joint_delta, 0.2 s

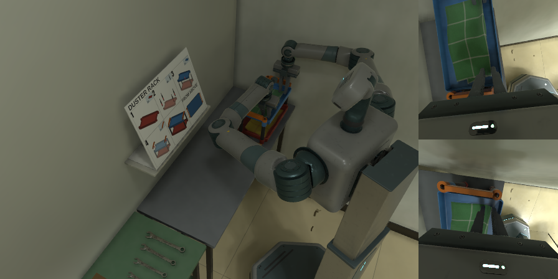R joints 76 54 -84 79 83 -84 96, 663 -454 154, 0 1 -100, -94 -33 0, 20. L joints 70 -6 -81 78 64 -76 10, 592 -246 157, 12 -32 -94, -94 -33 -1, 19. Torso joints 784. Base. Camera -320 914 1474, 53 -45 -72, -66 -75 -1

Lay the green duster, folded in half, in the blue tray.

R513516505526506481508500 L512498508522506481519500 B500500500
